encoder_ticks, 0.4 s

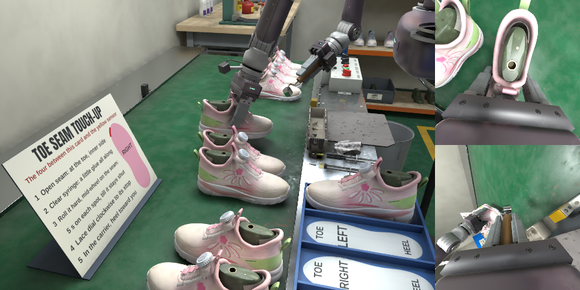R joints 37 40 61 75 -92 -53 -85, 414 -233 128, 49 63 -60, -37 -47 -80, 22. L joints -21 65 19 73 -60 23 -61, 539 82 77, 29 25 -93, 66 -75 0, 65. Torso joints 849. Base. Camera 149 1017 512, 37 -81 -46, -91 -42 0
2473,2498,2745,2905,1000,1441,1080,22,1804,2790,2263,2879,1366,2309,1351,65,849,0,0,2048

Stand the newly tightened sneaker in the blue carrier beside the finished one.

2474,2498,2746,2905,1001,1440,1079,12,1812,2585,2261,3059,1425,2330,1301,55,850,0,0,2048
